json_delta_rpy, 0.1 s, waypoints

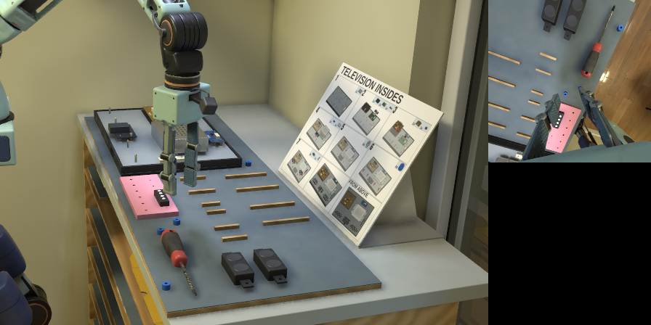R 385 -388 122, 0 1 -100, -81 -58 0, 46. Base. Camera 60 -1646 644, 32 88 -35, 95 -32 4

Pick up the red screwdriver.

{"arm": {"position": {"x": -13.0, "y": -38.5, "z": -0.3}, "rotation": {"roll": -0.6, "pitch": -0.2, "yaw": -17.2}}, "base": {"forward": -0.3, "left": -0.3, "turn_left": 0.0}}
